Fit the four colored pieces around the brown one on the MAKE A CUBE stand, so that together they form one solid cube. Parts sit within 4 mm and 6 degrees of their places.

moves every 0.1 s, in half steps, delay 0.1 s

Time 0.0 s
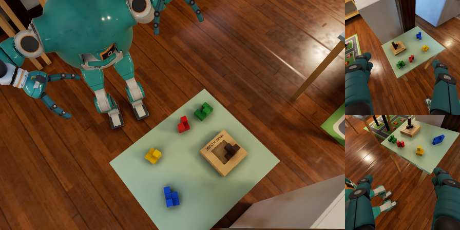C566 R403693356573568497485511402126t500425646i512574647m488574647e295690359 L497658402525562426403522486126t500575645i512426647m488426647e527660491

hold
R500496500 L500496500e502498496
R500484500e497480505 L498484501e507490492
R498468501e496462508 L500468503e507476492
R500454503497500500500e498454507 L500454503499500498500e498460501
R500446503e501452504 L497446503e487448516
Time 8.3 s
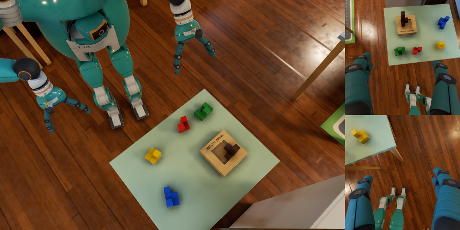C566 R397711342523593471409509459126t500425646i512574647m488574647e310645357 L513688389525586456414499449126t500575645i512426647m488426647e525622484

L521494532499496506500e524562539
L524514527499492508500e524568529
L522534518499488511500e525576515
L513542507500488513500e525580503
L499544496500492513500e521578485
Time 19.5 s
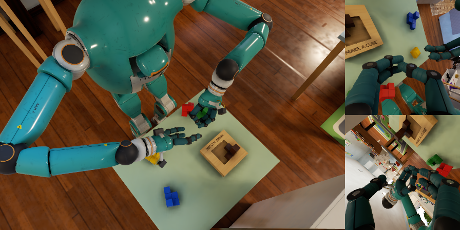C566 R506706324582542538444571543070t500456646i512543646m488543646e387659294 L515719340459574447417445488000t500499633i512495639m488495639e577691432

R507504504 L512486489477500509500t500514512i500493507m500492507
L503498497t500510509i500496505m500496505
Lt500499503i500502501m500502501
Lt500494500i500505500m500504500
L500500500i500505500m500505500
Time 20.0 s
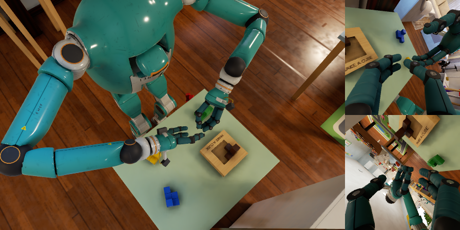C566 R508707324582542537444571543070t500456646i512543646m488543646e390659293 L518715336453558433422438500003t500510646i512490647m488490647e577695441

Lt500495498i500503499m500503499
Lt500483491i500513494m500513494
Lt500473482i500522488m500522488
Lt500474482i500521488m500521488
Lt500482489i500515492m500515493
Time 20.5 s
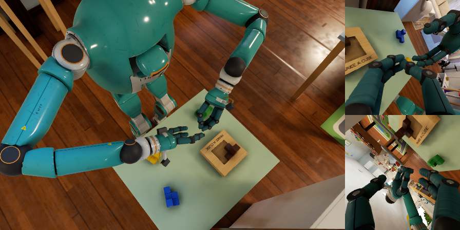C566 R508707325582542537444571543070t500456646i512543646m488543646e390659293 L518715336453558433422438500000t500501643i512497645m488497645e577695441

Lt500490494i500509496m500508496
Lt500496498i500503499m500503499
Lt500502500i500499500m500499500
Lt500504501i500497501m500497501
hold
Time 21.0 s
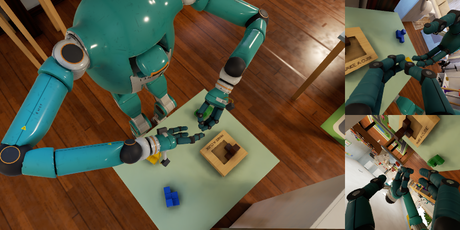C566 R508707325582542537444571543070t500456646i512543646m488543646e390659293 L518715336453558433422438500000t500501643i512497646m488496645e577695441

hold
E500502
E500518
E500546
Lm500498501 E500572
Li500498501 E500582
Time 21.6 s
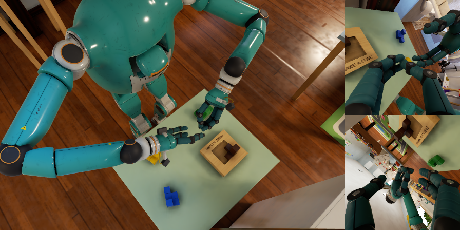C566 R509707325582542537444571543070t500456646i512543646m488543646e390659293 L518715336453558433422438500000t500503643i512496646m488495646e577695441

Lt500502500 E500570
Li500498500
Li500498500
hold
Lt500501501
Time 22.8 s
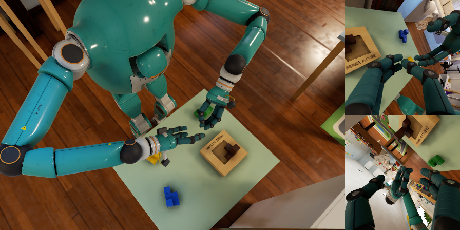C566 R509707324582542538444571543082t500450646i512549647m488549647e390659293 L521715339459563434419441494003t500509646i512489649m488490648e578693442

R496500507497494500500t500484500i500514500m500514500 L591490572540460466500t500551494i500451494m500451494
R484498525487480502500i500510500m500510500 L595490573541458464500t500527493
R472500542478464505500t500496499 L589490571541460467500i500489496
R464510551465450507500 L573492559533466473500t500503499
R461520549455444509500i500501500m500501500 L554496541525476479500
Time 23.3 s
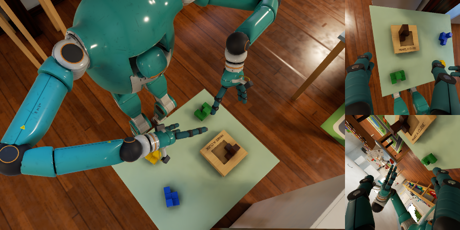C566 R505707330576548545437573528126t500427646i512573647m488573647e390658293 L546713358503589455417477449126t500576645i512427647m488427647e584674446

R460526529448448511500t500499500 L527498520515488489500t500499500
R462528505444454513500
R466526479441462513500 L500500500
R469522456439470514500
R473512435436480514500
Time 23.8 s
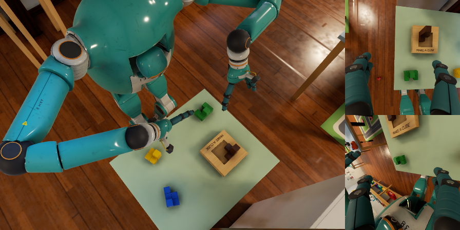C566 R494715335547578542431562462126t500425645i512574647m488574647e397651292 L553712364516593466422491438126t500575645i512426647m488426646e584671445

R479500419437490512500
R481486408438500511500e505460507
R481478408443506512500
R482472422454510508500
R486476446468510504500
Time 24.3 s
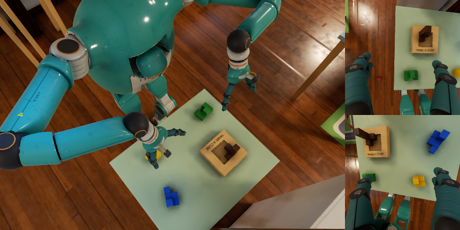C566 R487714312534594494430521432126t500425646i512574647m488574647e399641293 L553712364516593466422491438126t500575645i512426647m488426646e584671445

R494490474485506503500
R498498493
hold
hold
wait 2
B497502499
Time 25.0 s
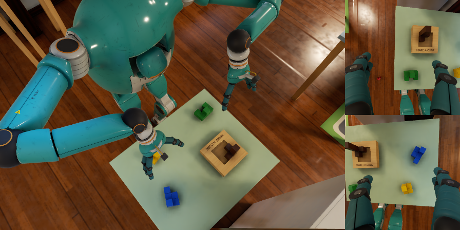C566 R485711304531593479426509433126t500425646i512574647m488574647e398639294 L553712364516593466422491438126t500575645i512426647m488426646e584671445

B490506497
B482512494
B475517491
B468522488
B461526486
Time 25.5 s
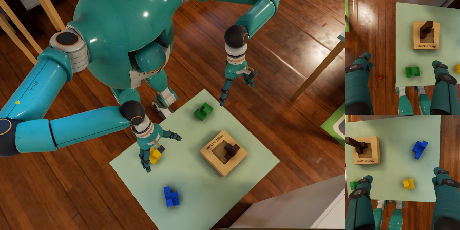C566 R482711312531593479425509434126t500425646i512574647m488574647e395639303 L551712370515593466421491440126t500575645i512426647m488426646e584671451

B455530484
B452533483
B449534482
B447536481
B446537480
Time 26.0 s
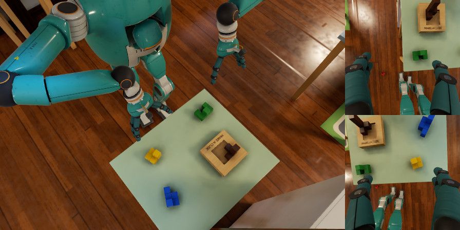C566 R473711340529593477421509439126t500425646i512574647m488574647e385639337 L545712394513593465417491445126t500575645i512426647m488426646e583671473

B446537480
B447535481
B450534482
B454531484
B459528486
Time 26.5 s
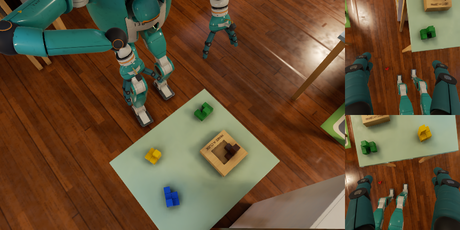C566 R464711375527593474417509445126t500425646i512574647m488574647e376639378 L540712423511593464413491451126t500575645i512426647m488426646e583671498

B464524487
B470520489
B477515492
B485510495
hold
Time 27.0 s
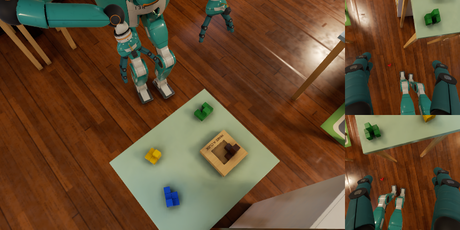C566 R460711397526593473415509449126t500425646i512574647m488574647e372639403 L538712442509593464411491455126t500575645i512426647m488426646e584671515

hold
hold
hold
hold
hold
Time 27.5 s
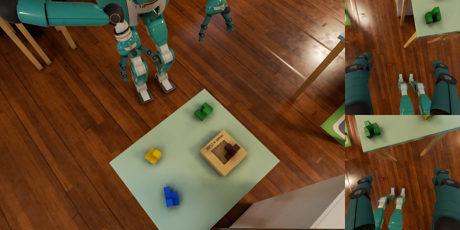C566 R459711397526593473414509449126t500425646i512574647m488574647e372639405 L538712442509593464411491455126t500575645i512426647m488426646e585671516

hold
hold
hold
R500506500e502512496 L500506500
R500516500502500501500e499528490 L500516500502500501500e503520495
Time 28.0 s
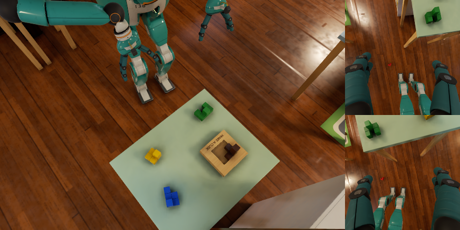C566 R459711398526593473414509449126t500425646i512574647m488574647e372639405 L538712443509593464411491455126t500575645i512426647m488426646e585671516

R500524500e498542487 L500524500e505530491
R500526500e498546487 L500526500e508534490
R500532500500500500500e499554486 L500532500500500500500e508542489
R500536500e499560486 L500536500e509548487
R500540500500500500500e499564486 L500540500e509552487
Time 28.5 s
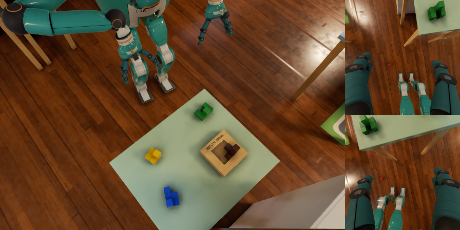C566 R459718398525593474414509449126t500425646i512574647m488574647e372651402 L538720443508593465411491455126t500575645i512426647m488426646e586679514

R500544500e499566486 L500544500500500500500e507556488
R500550500e500566487 L500548500e506556489
R500546500e501562489 L500546500e506554489
R500540500e500556491 L500540500e506550489
R500540500e500556491 L500540500e505550491
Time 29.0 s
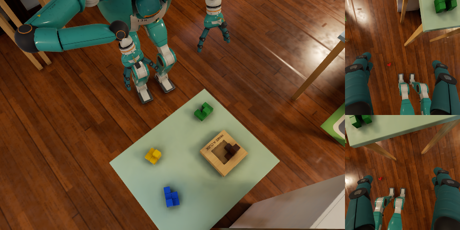C566 R459731398525593475414509449126t500425646i512574647m488574647e372669398 L538732443508593465411491455126t500575645i512426647m488426646e588695511

R500540500e500556491 L500542500e504548493
R500538500e501550494 L500540500e504546493
R500540500e501550494 L500538500e504546493
R500540500e501552494 L500540500e502546492
R500542500e501552494 L500540500e503546495
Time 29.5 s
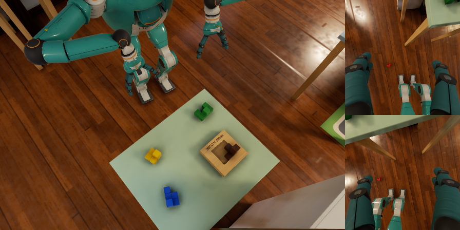C566 R459742398525593474414509449126t500425646i512574647m488574647e372684396 L538744443508593465411491455126t500575645i512426647m488426646e589708509

R500540500e501548494 L500538500e503544495
R501540498e501548494 L501540498e503546495
R501542498498500499500e501550494 L501544498e501552494
R500542500e501552494 L498544499e499556493
R500538500e501546494 L498538499e498556492
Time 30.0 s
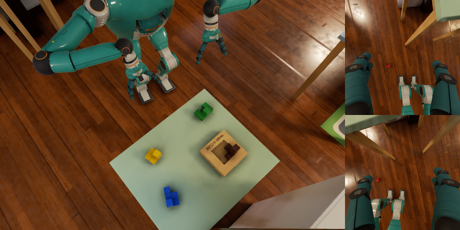C566 R459754398526593474414509449126t500425646i512574647m488574647e372698394 L538755443508593465411491455126t500575645i512426647m488426646e590721507

R500536500e503542495 L500536500e498556492
R500540500e503544495 L502542501e497564494
R500546500502500501500e504546493 L500546500e497564494
R501548498504500502500e504546493 L501548498502500501500e499556493
R501550498504500502500e505548491 L501550498504500502500e502552492
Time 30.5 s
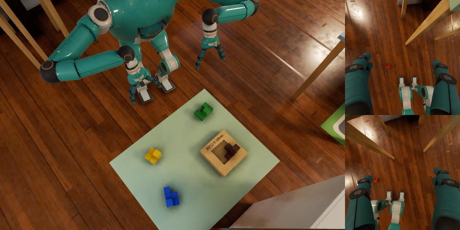C566 R459765398525593474414509449126t500425646i512574647m488574647e373710393 L538766443508593465411491455126t500575645i512426647m488426646e589738505

R501556498504500502500e505552491 L501556498505500503500e502554492
R501560498505500503500e505554491 L501560498505500503500e501554494
R501558498e505552491 L501558498e503552495
R501564498505500503500e506556489 L501564498504500502500e503556495
R501566498505500503500e506558489 L501566498505500503500e503558495
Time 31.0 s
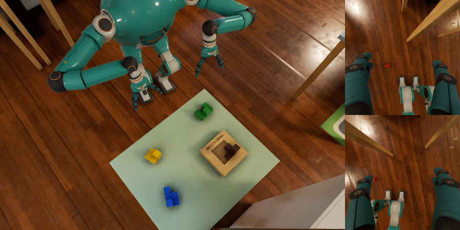C566 R459781398523595478414509450126t500425646i512574647m488574647e374725390 L538782442506595469411491455126t500575645i512426647m488426646e590753504

R502564496505500503500e506558489 L501564498505500503500e503558495
R502560496505500503500e506556489 L501560498505500503500e502556492
R501558498504500502500e506554489 L502558496505500503500e504554493
R501560498504500502500e506554489 L502558496504500502500e504554493
R502560496505500503500e507554488 L501560498504500502500e504554493
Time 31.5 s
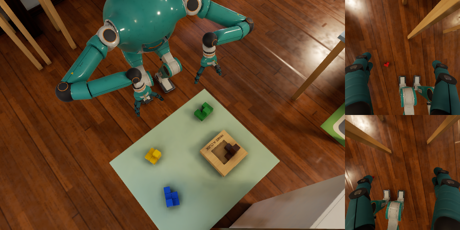C566 R460798397521596483414510450126t500425646i512574647m488574647e376740387 L538799442503596473411490454126t500575645i512426647m488426646e591768502

R502562496505500503500e507556488 L501562498505500503500e504556493
R502560496504500502500e507556488 L502560496505500503500e503556490
R502558496504500502500e507554488 L502558496504500502500e503554490
R502558496504500502500e507556488 L502560496504500502500e505556491
R502560496505500503500e507556488 L502560496505500503500e505556491
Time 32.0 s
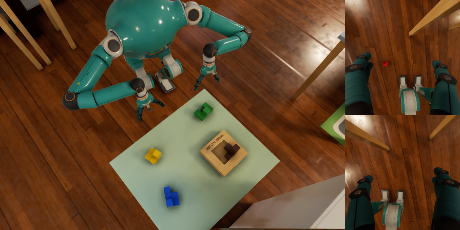C566 R460815396519597487414510451126t500425646i512574647m488574647e377756384 L539816441501597477412490454126t500575645i512426647m488426646e592784500

R501554498e506552489 L502552496e503552490
R501544498504500502500e506544489 L501544498502500501500e504546489
R501534498e505536491 L501534498502500501500e504540489
R501526498e503528495 L501526498e502528492
R501518498e502518496 L501518498502500501500e502516496
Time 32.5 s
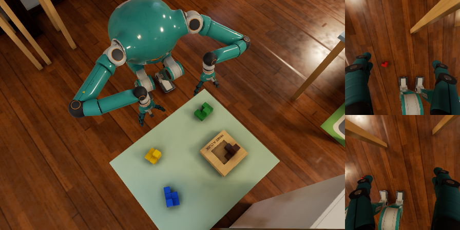C566 R461829396517598490413510451126t500425646i512574647m488574647e379769381 L539830441500598480412490454126t500575645i512426647m488426646e593798497

R501510498 L501510498e500508500
hold
hold
hold
L509524512504482502500t500496500i500504500m500504500e511486522
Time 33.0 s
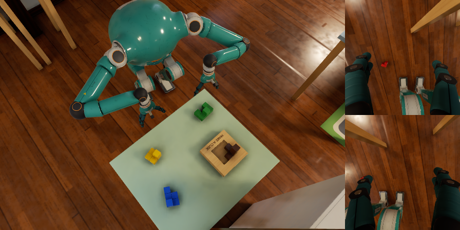C566 R461831395517598490413510451126t500425646i512574647m488574647e379771381 L539832440499598481412490454126t500575645i512426647m488426646e593800497

L521550525508460507500t500488500i500512500m500512500e512486545
L529570534510444510500t500488500m500512500e507502563
L534582542512434511500t500489500i500511500m500511500
L535588544515426510500t500493500i500511500m500511500
L532588545514426508500t500494500i500511500m500512500
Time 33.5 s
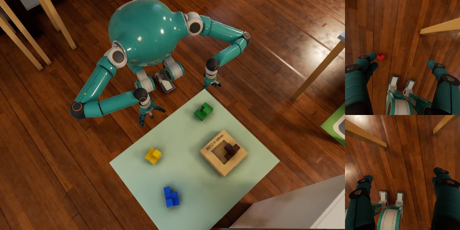C566 R461831395517598490413510451126t500425646i512574647m488574647e379771381 L545846448499599489438490422107t500563646i512438647m488438647e595799509

L530590546514426503500t500495500i500511500m500512500
L527592547515426501500t500494500i500511500m500512500
L521594546515424501500t500493500i500504500m500505500
L516594545516422500500t500492500i500504500m500505500
L512592545515424497500t500492500i500504500
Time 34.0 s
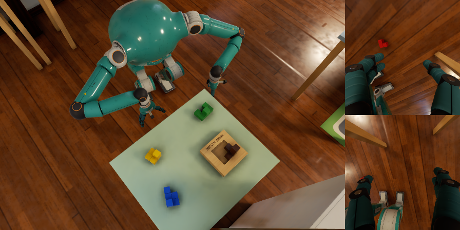C566 R461831395517598490413510451126t500425646i512574647m488574647e379771381 L553871461498600502506503400083t500554646i512453647m488454647e590808524

L506592547516424495500t500501500i500502500
L500594546518422492500t500494500i500509500m500509500
L494594545517422489500t500497500i500501500m500501500
L488594546517424486500m500499500
L488590543517428486500
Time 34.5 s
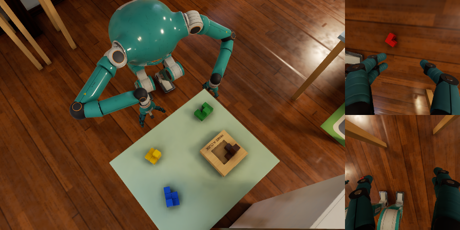C566 R461831395517598490413510451126t500425646i512574647m488574647e379771381 L554897474496598517572515433069t500546646i512459647m488460647e578822533

L485584540515432485500
L483578539513436484500
L483574536513442484500
L483568532513448484500
L485554524512458486500
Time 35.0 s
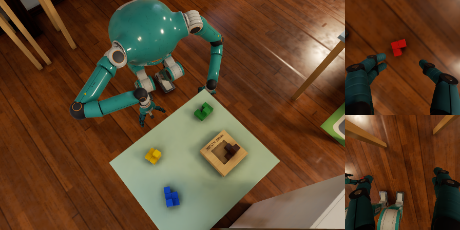C566 R461831395517598490413510451126t500425646i512574647m488574647e379771381 L550921485494596529599508492071t500545646i512457647m488457647e562835536

L489540519508468489500
L494522511503482495500
hold
L500500500500500500500
hold
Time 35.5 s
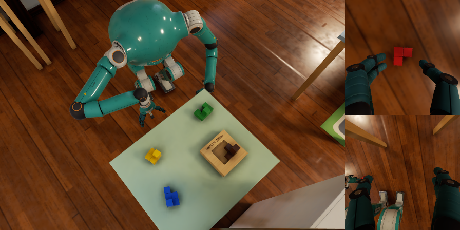C566 R461831395517598490413510451126t500425646i512574647m488574647e379771381 L547930490494594534598500517071t500545646i512457647m488457647e555839535

L502502501t500497500i500504500m500504500
L501522507t500496500i500505500m500505500
L499546515
L498554520t500496500i500505500m500505500
L499550518t500495500i500505500m500505500
L499530511i500505500m500505500
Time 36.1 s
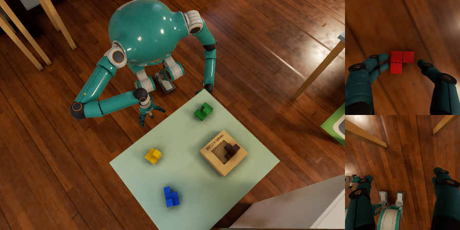C566 R461831395517598490413510451126t500425646i512574647m488574647e379771381 L547939493494594534599500517062t500541646i512462647m488462647e553840534

L498510504t500495500i500505500m500505500
Lt500495500i500505500m500505500
Lt500494500i500506500m500505500
Lt500494500i500506500m500505500
Lt500494500i500506500m500505500
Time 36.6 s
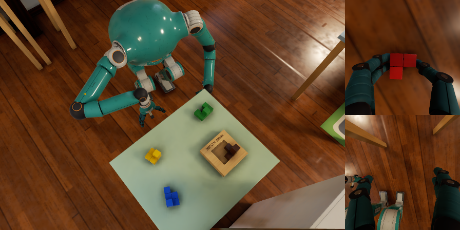C566 R461831395517598490413510451126t500425646i512574647m488574647e379771381 L547942494494594534599500517047t500533646i512469647m488469647e552841533

Lt500495499i500504499m500504499
Lt500486496i500510497m500510497
Lt500478493i500516495m500516496
Lt500477492i500518495m500517495
L500496500t500477492i500519495m500518495
L500476500t500477493
L500454500
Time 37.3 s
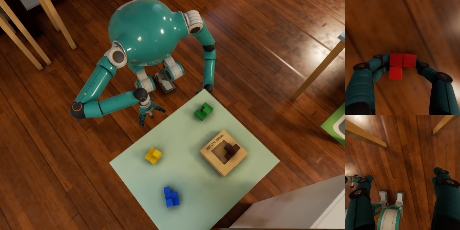C566 R461831395517598490413510451126t500425646i512574647m488574647e379771381 L547941494494594534599500517044t500531645i512470647m488470646e552841533

L500444500
L500448500
L500468500
L500490500
hold
